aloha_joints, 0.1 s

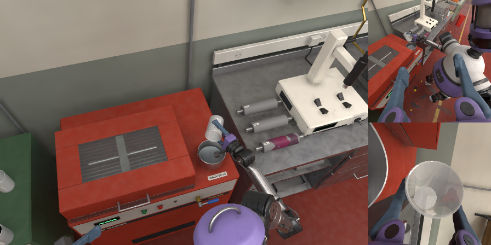R joints -33 15 48 121 -132 21 -95, 346 -614 160, 90 -42 -10, 3 -17 98, 80. L joints 97 31 -42 90 -39 90 -1, 356 78 592, -37 -80 -47, -90 18 40, 100. Torso joints 290. Camera 144 120 1314, 25 -50 -83, -88 -47 2
[1.699, 0.544, -0.738, 1.570, -0.680, 1.567, -0.018, 1.00, -0.570, 0.261, 0.845, 2.119, -2.307, 0.371, -1.654, 0.80, 0.290]

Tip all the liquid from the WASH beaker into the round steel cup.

[1.699, 0.544, -0.738, 1.570, -0.680, 1.567, -0.017, 1.00, -0.420, 0.242, 0.893, 2.135, -2.384, 0.614, -1.512, 0.75, 0.290]
